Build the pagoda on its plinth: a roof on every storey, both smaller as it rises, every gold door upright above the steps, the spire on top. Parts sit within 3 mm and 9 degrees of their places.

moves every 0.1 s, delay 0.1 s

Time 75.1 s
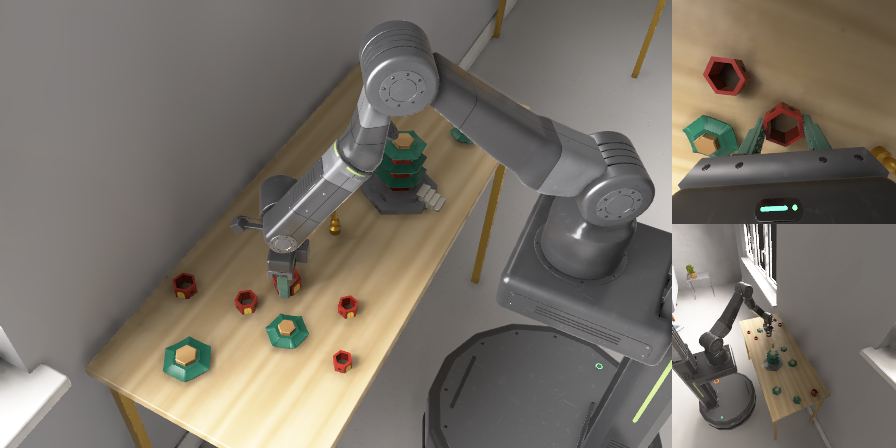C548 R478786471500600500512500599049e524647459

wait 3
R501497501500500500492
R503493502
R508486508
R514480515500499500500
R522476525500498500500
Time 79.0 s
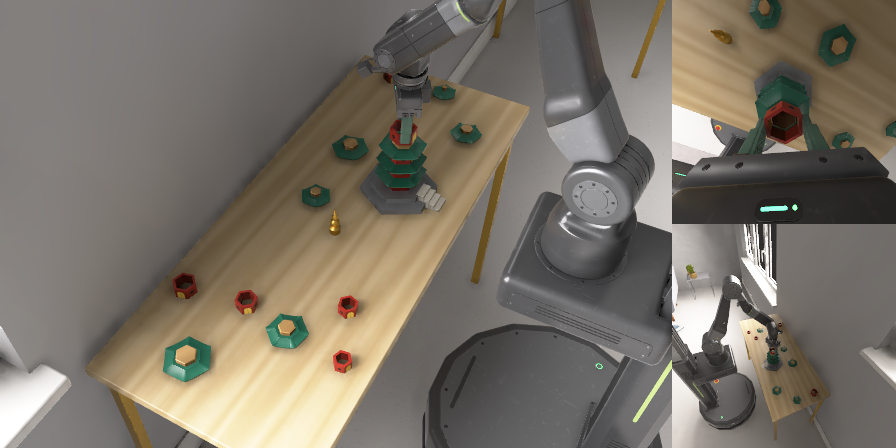C548 R536745539500600500498500600049e571612496

R501493499500500501500
R501491499
R501492500500500501500
R500497500
R500502500
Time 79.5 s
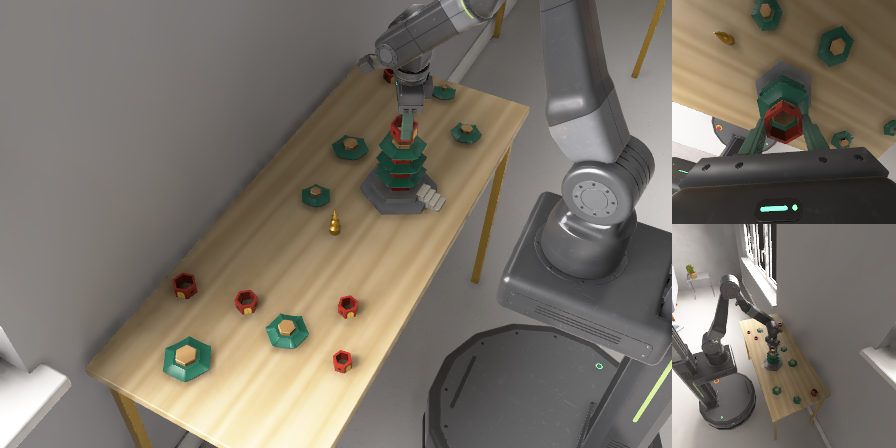C548 R537742539499600500498500600049e573611494

R500504499
R501503499
R501502499
hold
hold
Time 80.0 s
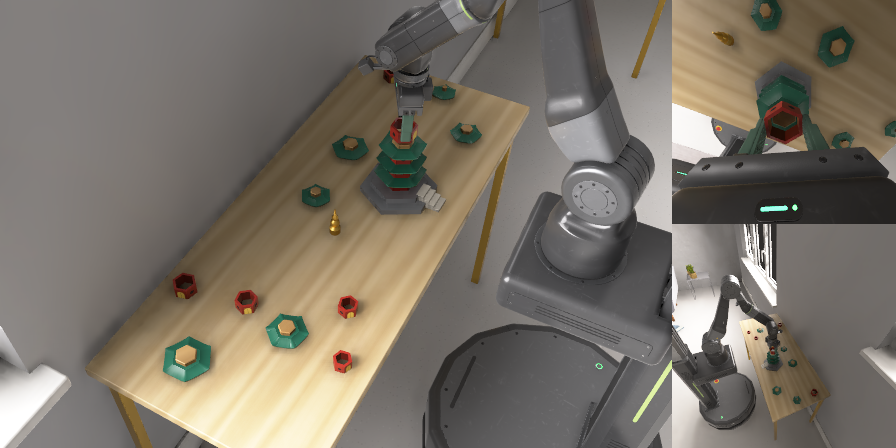C548 R537744539499600500498500600049e572611495

hold
R501502500
R501505500
R501509500
R500510499
R500508499
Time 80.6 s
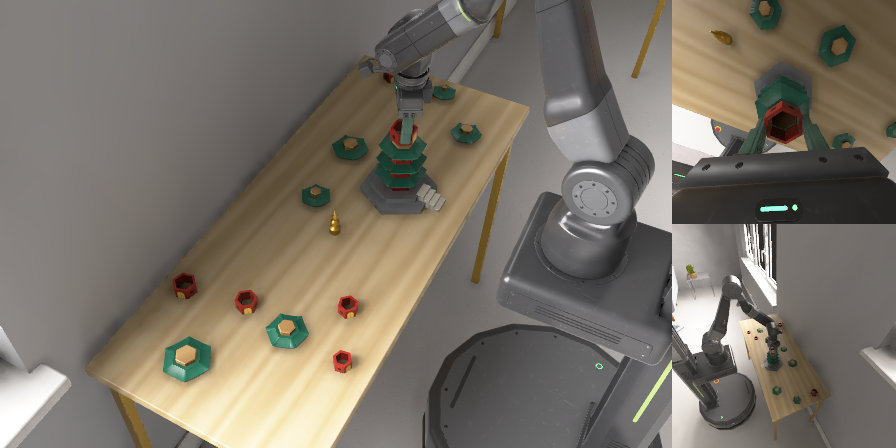C548 R537747539499600500498500600049e570613497

R501505499
hold
hold
R500500500500500500515
hold
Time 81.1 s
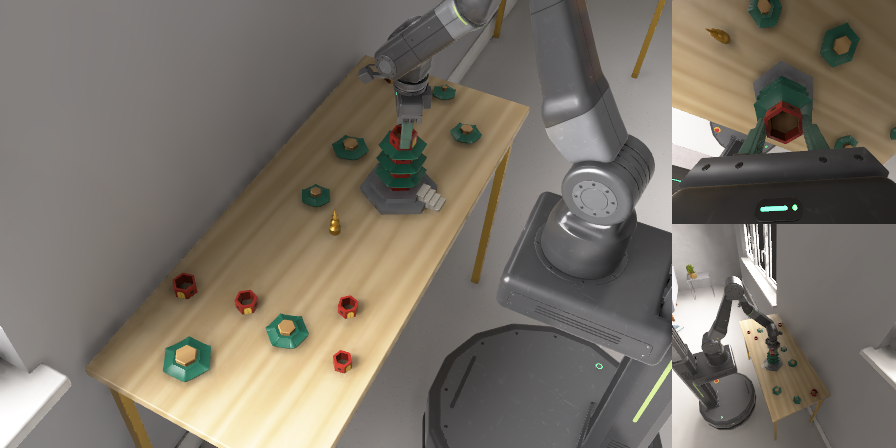C548 R537749539499600500498500600049e569613497

hold
hold
hold
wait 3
R501497499
R501493499
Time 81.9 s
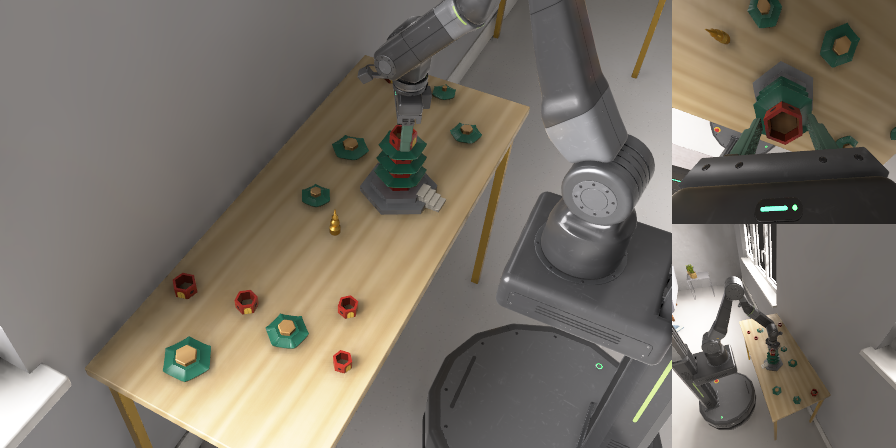C548 R536749539499600500498500600064e569613497

R499486497
R496481495500501500490
R489483487500502500500
R482489479500503500500
R474498470500503500500
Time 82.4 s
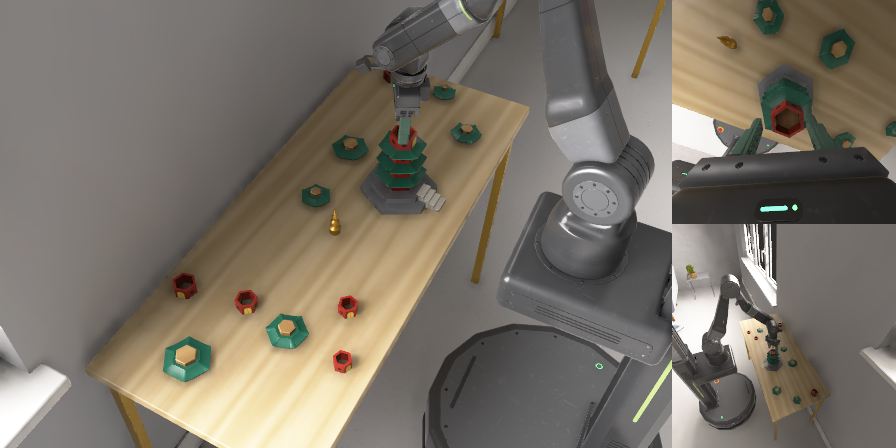C548 R533742535499600500500500600054e572610491

R468506464500504500500
R465511461500505500500
R465511460500505500500
R465511461499505501500
R465510461499505501500
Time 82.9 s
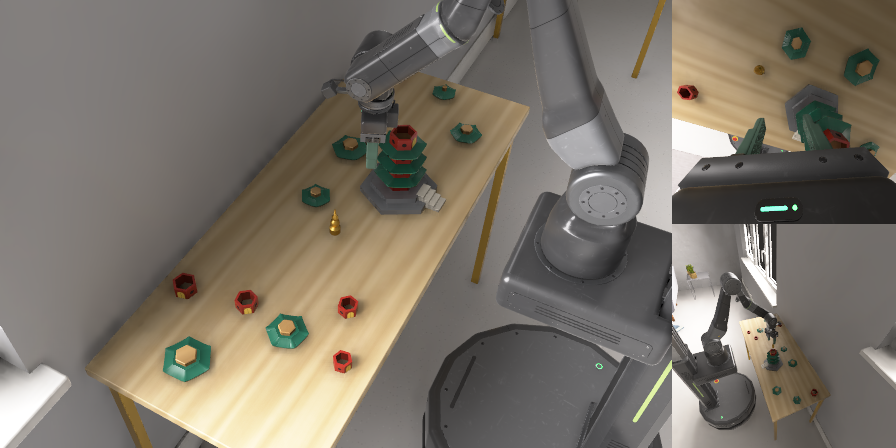C548 R516746516499600501508499600054e561614482

R465511461500505500500
R465511460500505500500
R465511461499504501500
R465510461499504501500
R465510461500505500500
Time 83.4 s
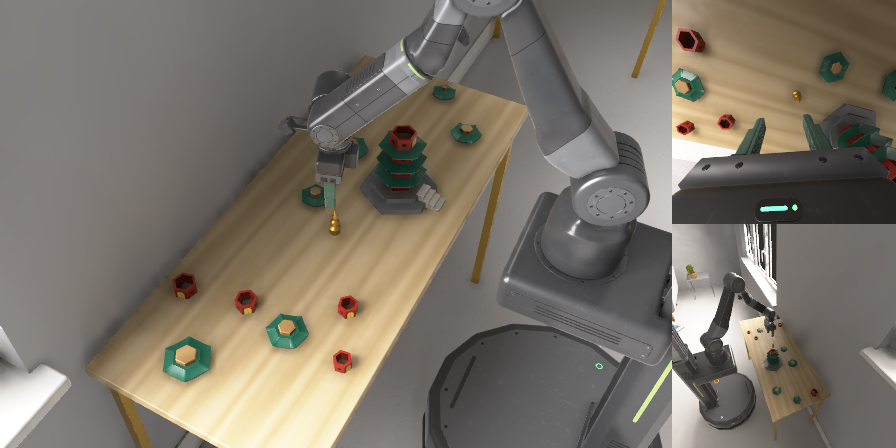C548 R496752495499600500516500599054e548621472

R466510461500505500500
R466511462499505500500
R465510462499505501500
R465511461500505501500
R465510461500505500500
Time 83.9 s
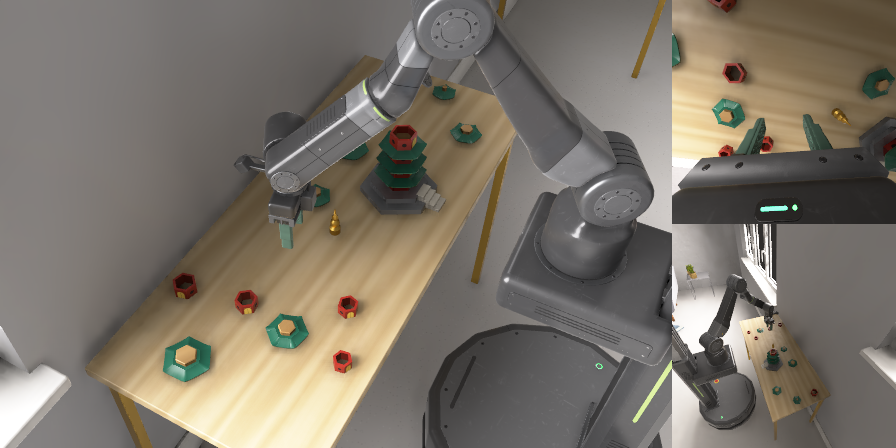C548 R477758474499600500526500597054e537631460

R466510462500505500500
R466510462499504501500
R466511462499504501500
R465511462499505500500
R465510461500505500500
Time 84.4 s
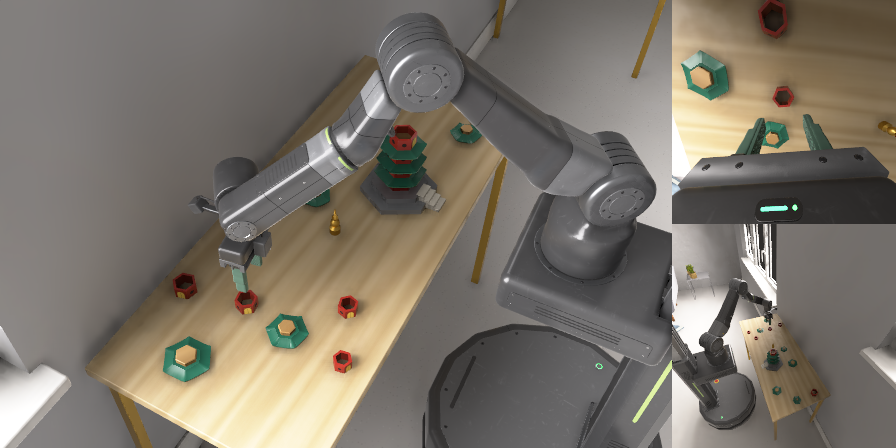C548 R458764453500600500534500594054e527645449

R465510461500505501500
R466510462500505501500
R467511464499504500500
R471512468499504500500
R478513475
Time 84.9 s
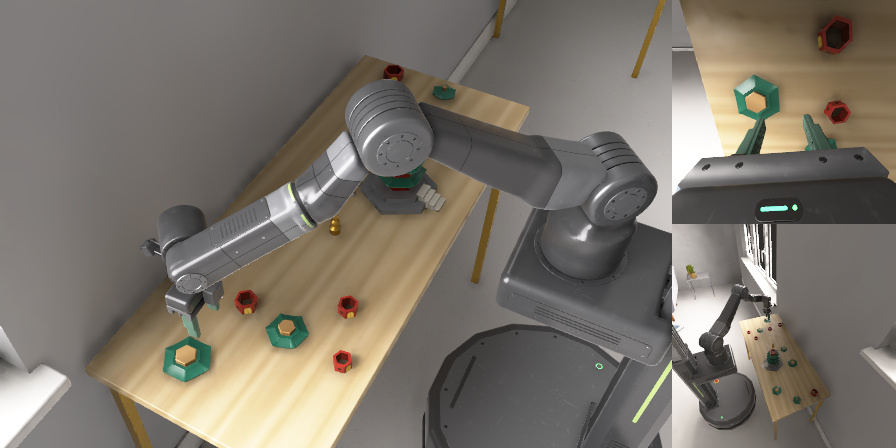C548 R440770433501600500542499591054e518665438

R487513485500502501500
R494511493
R498507497
R500504499
hold
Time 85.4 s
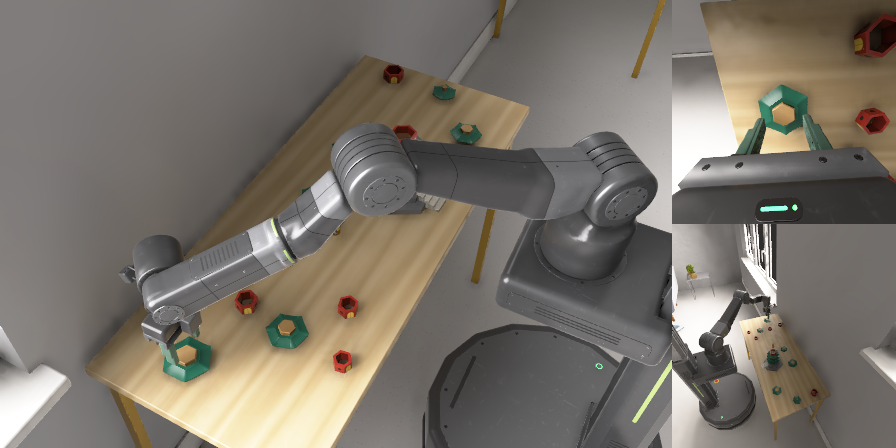C548 R434776427500600500545500589054e516674435

hold
hold
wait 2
R501499502
hold
R502498501
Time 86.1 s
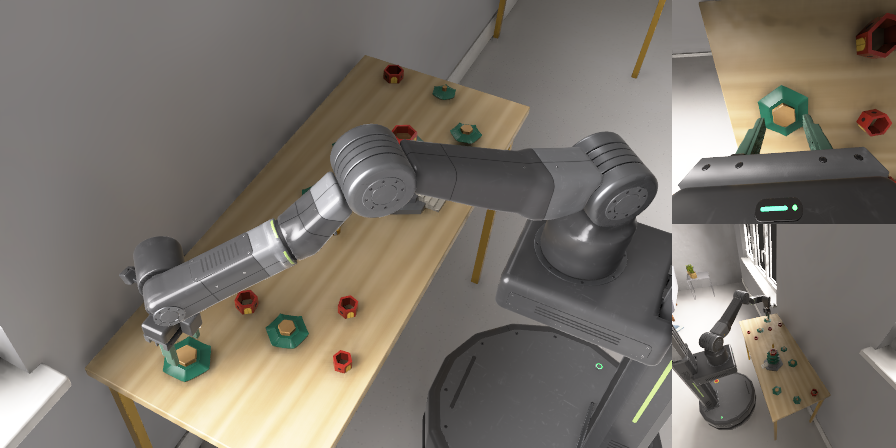C548 R434777427500600500545500590054e516674436

hold
hold
R501508500
R501516500
R501516500
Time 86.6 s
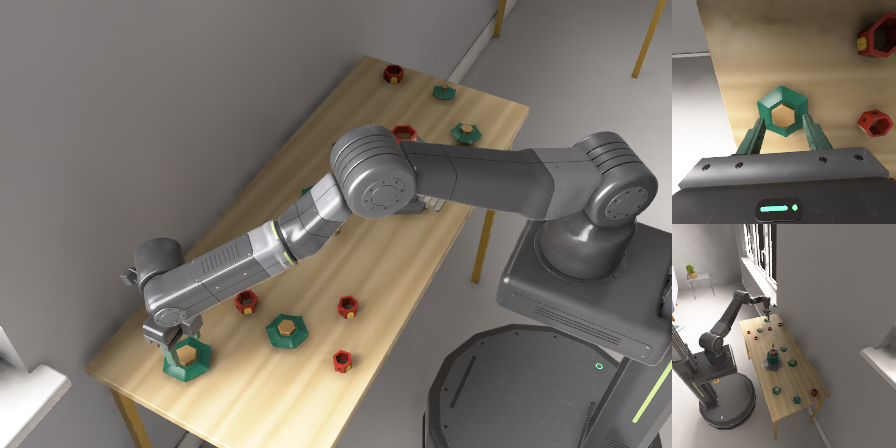C548 R434780427500600500545500590054e515676435

R501510501
R501505501
hold
hold
R501498500500500500477
hold
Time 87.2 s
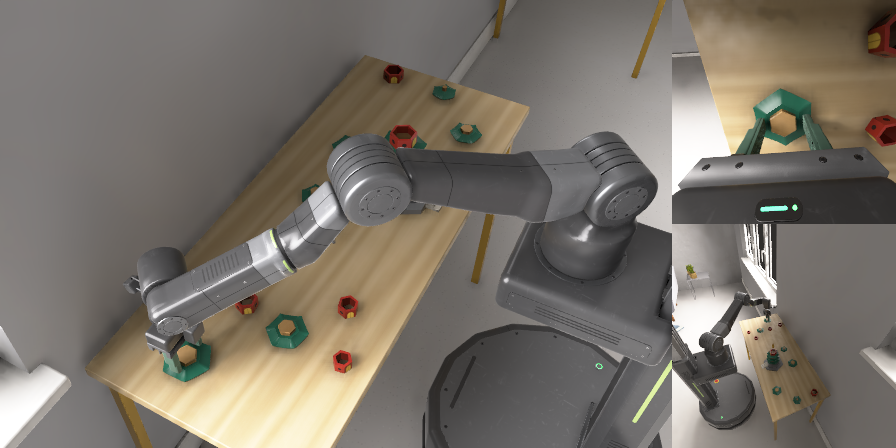C548 R434783427500600500545500590054e514678435

R501499500
hold
hold
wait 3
R502497501500500500492
R503494502
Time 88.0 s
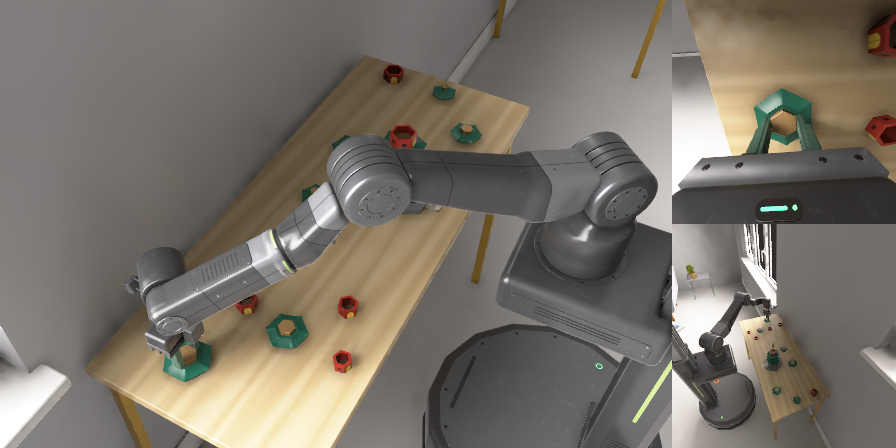C548 R434783427500600500545499590035e514678435

R508488508500499501500
R515484516500498501500
R524481526500497500500
R531481533500496499500
R535481538500496500500
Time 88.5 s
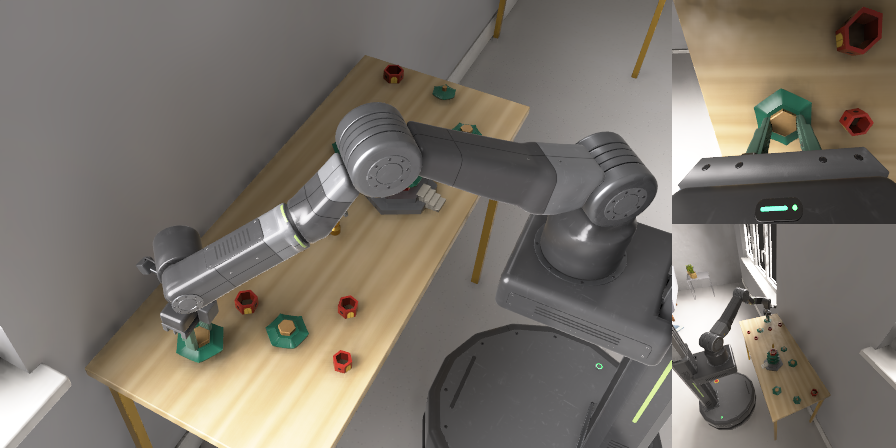C548 R443775437500600500541500591035e519662441

R537482539500495500500
R538482540500495499500
R538482540500495499500
R538482540500495500500
R537482540500495500500
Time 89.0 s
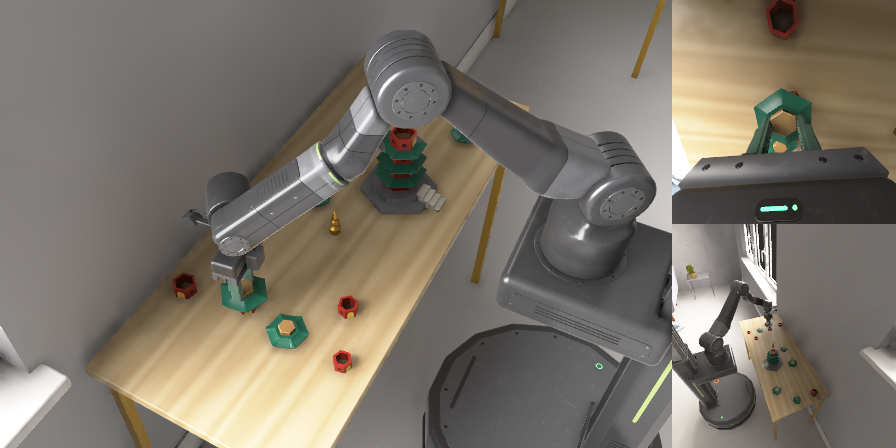C548 R463766459499600500532500595035e529642453

R537483540501495499500
R537483540501495499500
R538483540500495500500
R538482540500495500500
R538482540500495500500
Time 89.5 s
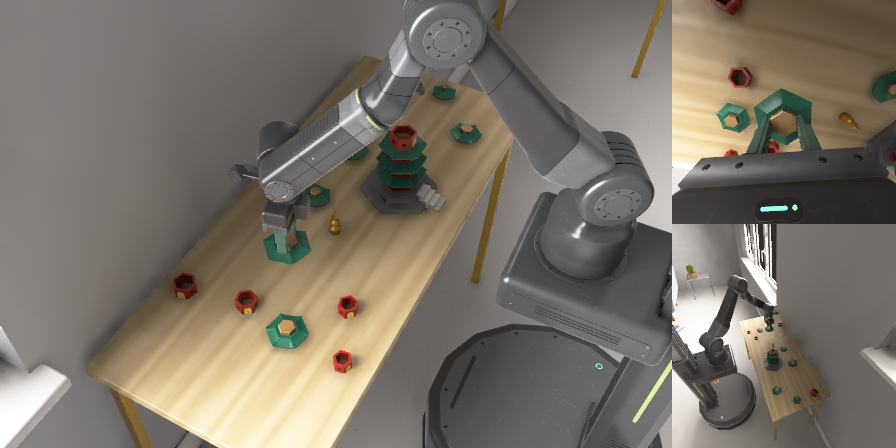C548 R482758480500600500523500597035e540628465

R537483540500495500500
R537483540501495500500
R537483540501495499500
R538483539500495499500
R538483540500496500500
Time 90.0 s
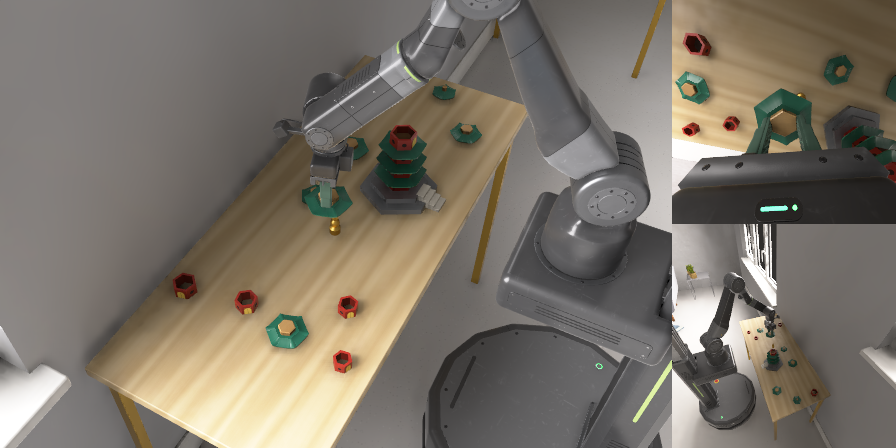C548 R502749501500600500514500599035e554617476

R537482540501496500500
R537482539501495500500
R537483539500495499500
R537484540500495499500
R537484540501495500500
